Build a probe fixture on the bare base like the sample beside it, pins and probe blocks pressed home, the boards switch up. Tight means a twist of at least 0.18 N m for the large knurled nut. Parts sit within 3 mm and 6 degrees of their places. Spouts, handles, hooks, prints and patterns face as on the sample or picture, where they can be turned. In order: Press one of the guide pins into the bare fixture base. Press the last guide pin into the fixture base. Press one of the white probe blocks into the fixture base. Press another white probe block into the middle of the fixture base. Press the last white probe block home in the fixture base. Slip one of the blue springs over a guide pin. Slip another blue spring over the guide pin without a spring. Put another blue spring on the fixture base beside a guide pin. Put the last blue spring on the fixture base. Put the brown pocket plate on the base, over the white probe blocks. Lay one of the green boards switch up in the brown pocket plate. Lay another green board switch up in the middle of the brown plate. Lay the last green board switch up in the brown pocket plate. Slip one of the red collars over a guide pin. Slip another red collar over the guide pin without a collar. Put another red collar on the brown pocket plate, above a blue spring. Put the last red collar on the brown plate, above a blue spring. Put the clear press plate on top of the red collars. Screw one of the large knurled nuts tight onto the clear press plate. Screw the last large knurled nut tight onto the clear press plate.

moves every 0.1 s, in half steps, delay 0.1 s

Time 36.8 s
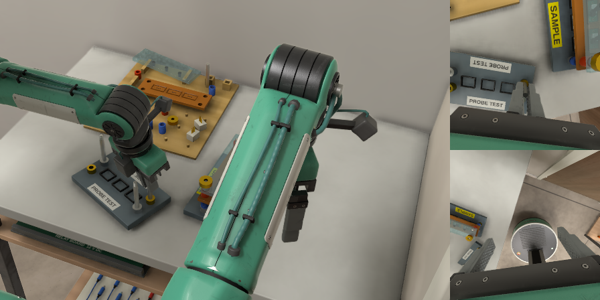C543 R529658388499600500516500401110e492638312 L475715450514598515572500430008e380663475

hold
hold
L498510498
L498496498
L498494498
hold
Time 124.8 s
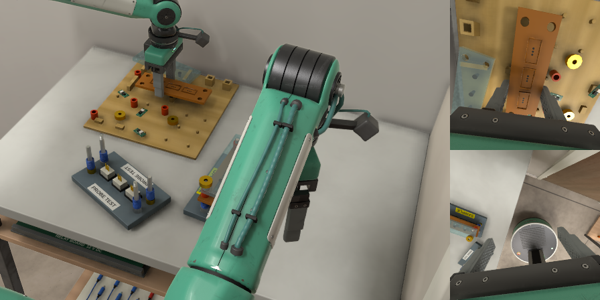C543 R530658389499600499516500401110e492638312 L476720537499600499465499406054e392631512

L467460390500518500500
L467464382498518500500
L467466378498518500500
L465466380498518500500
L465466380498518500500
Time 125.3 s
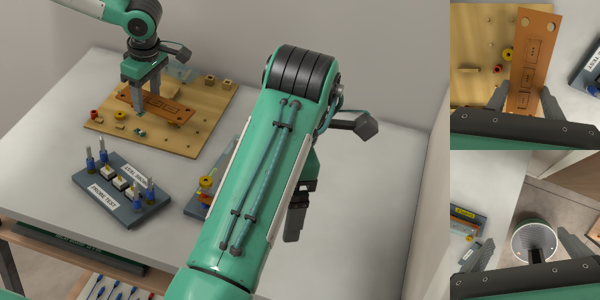C543 R530658388499600499516500401110e492638312 L467710506499600500449499414054e381623516

L465468380500518500500
L465468380500520500500
L467468382498520500500
L469472388498518500500
L472480403500516500500
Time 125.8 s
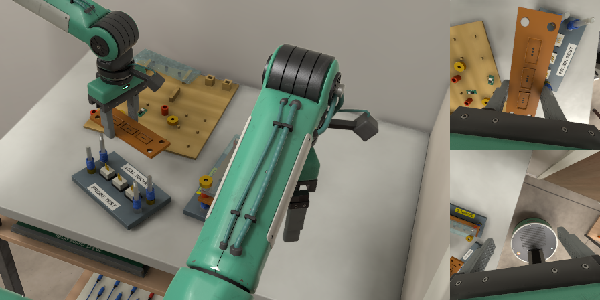C543 R530658388499600499516500401110e492638312 L458702478499600500436499423054e377621516

L480502437500510500500
L490520473
L498518492498502500500
L498506498
hold
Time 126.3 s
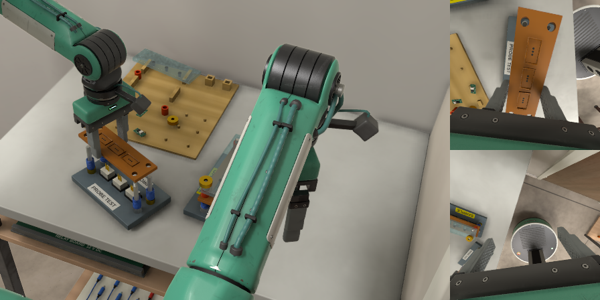C543 R530658389499600499516499401110e492638312 L454703464499600499430499429054e377628512

hold
L500504496
L498512496
L498516498
L498514498
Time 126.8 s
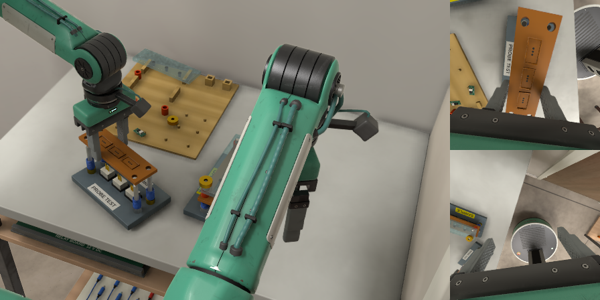C543 R530658388499600499516500401110e492638312 L454705464499600499430499429054e377628512

L500512498
L498514498502498500500
L498518498e497518486
L498522498500500500500
L498526498
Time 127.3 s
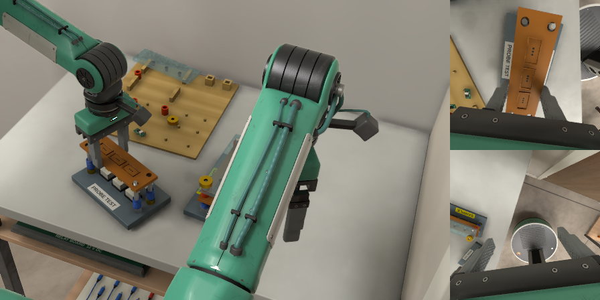C543 R530658389499600499516500401110e492638312 L454710464499600500430499428054e377631510

L498528498
L500526498
L500518498
L498508498
hold
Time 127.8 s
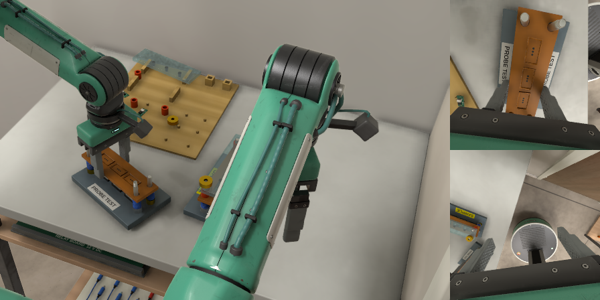C543 R530658389499600499516500401110e492638312 L454717464499600499430499429054e376635507

hold
hold
L500498498500500500517
hold
hold
hold
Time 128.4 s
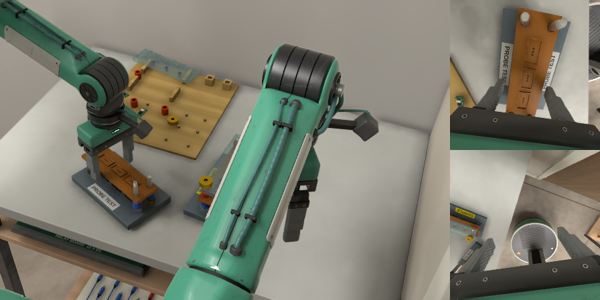C543 R530658389499600499516500401110e492638312 L454717464499600499430499429071e376635507

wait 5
L498500498
hold
L498498498
hold
L498494498
L498474498
L500446498
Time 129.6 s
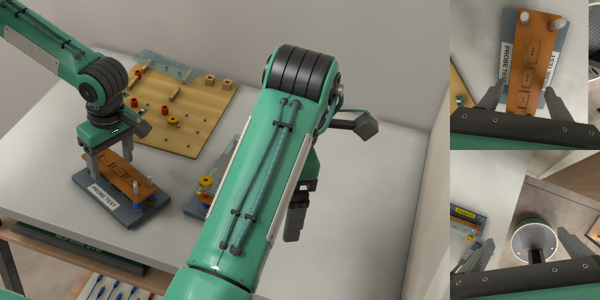C543 R530658389499600499516500401110e492638312 L454717464499600499430499429071e376635507

L500414506
L501398520500498500460
L506430560500492500460
L512478599500486500463
L515516619500484500500e493456520
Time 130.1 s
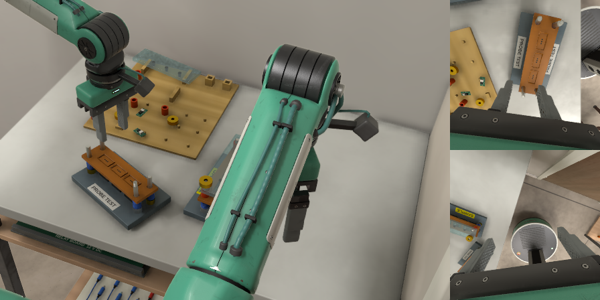C543 R530658388499600499516500401110e492638312 L455698473499600499433499426033e377622515

L515536623500484500500
L515544621500486500500
L515542621502486498500
L515542617502484498500
L513542609500484500500
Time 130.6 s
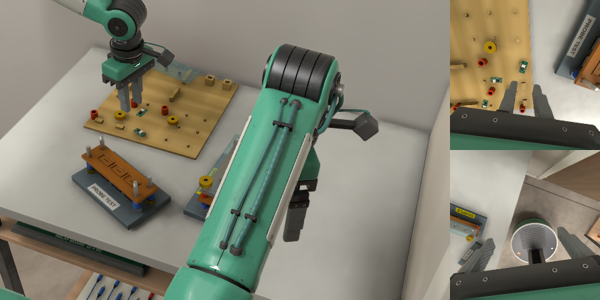C543 R530658389499600499516500401110e492638312 L460709506499600499444499417028e376615519

L509540580500488500500
L505534548
L501518520
L498504502
hold
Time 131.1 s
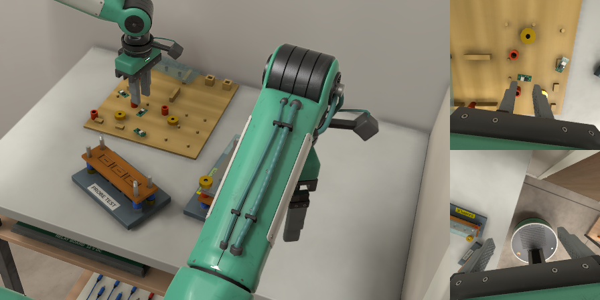C543 R530658389499600499516500401110e492638312 L463717522499600498450498413028e379621516

hold
L498512498
L498528500502498500500
L498536498
L498536498
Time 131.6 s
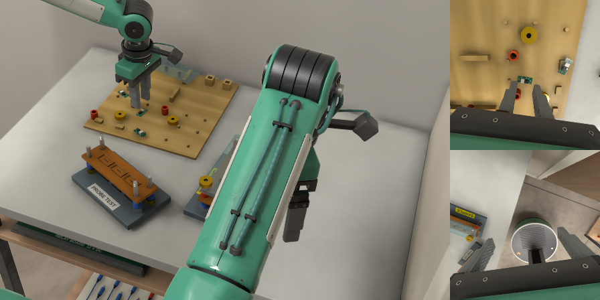C543 R530658389499600499516500401110e492638312 L462722522499600499451499413028e380623515

L498528498
L498520498
L498508498
hold
hold
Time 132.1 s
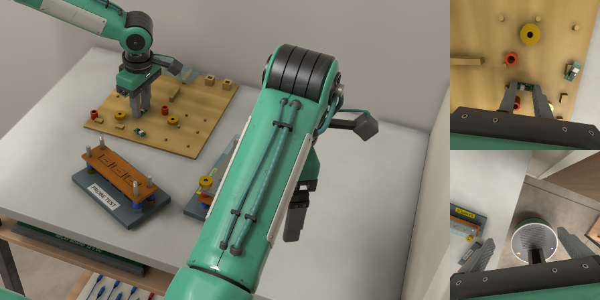C543 R530658389499600499516500401110e492638312 L462728522499600499451499413028e381628513

L500496498500500500497
hold
L498498498
L498498498500500500497
hold
L498496498500500500497
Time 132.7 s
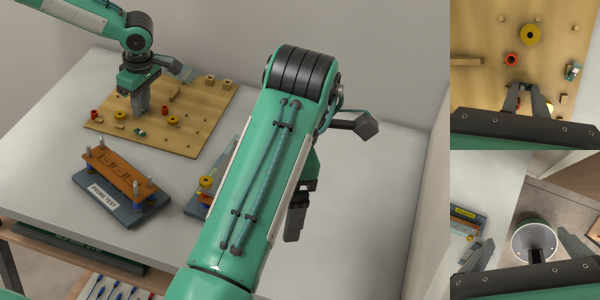C543 R530658389499600499516500401110e492638312 L462728522499600499451499413022e381628513

hold
L498498498500500500497
hold
L500498496500500500497
hold
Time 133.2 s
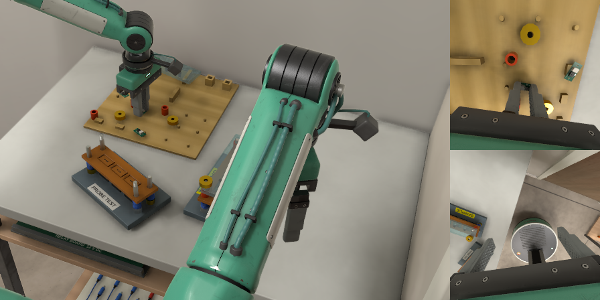C543 R530658389499600499516500401110e492638312 L462728522499600499451499413016e381628513

hold
hold
hold
L498476498502498500500
L496454492502492500500
L492448472500480500500
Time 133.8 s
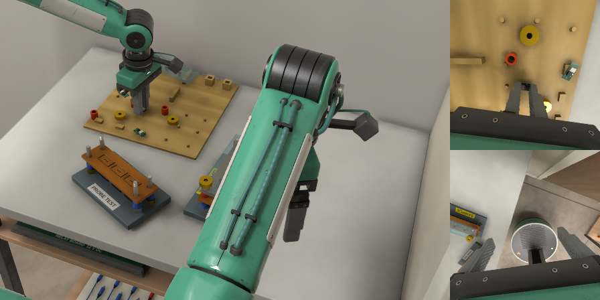C543 R530658389499600499516500401110e492638312 L462726522499600499451499413015e381627513

L489454447500468500500
L485456425500452498500
L481454413500442498500e469500492
L478452405500436500500
L478452401500436500500
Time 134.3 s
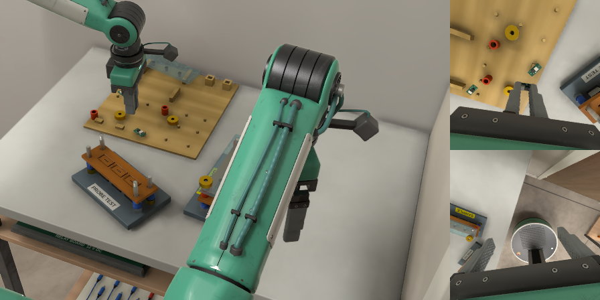C543 R530658389499600499516500401110e492638312 L459714507500600500484500401015e374622515

L480452397500434500500
L480452399500436500500
L478454403500436500500
L478460407498436500500
L483476419498442500500
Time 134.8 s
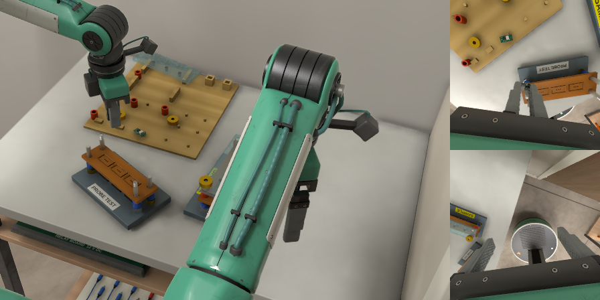C543 R530658388499600499516500401110e492638312 L454701481500600501542501409015e367628509

L486498435500454500500
L489532457500472500500
L495560476500488500500
L497562490500496500500
L498546498500498500500
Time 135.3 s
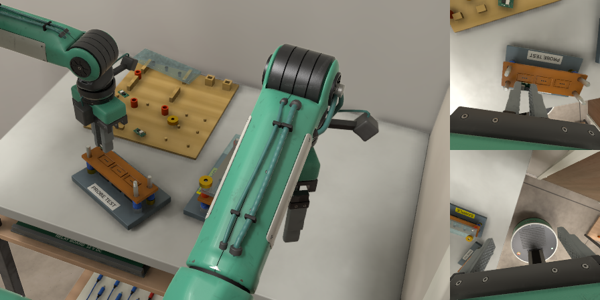C543 R530658388499600499516500401110e492638312 L451707467499600500571501430015e363641497

L498524498
hold
hold
hold
L498504500506500494500
L498510502509500489500
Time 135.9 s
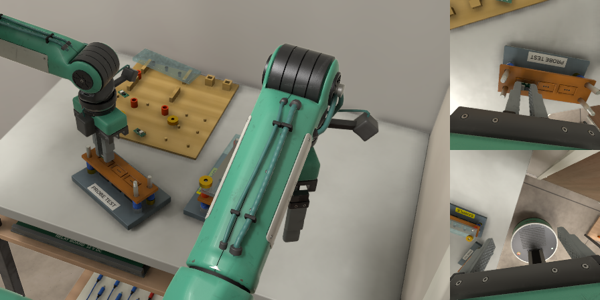C543 R530658388499600499516500401110e492638312 L451711466499600500572500430015e363643495

L498510500508500492500
L500506498
L498506498
L498506498
hold
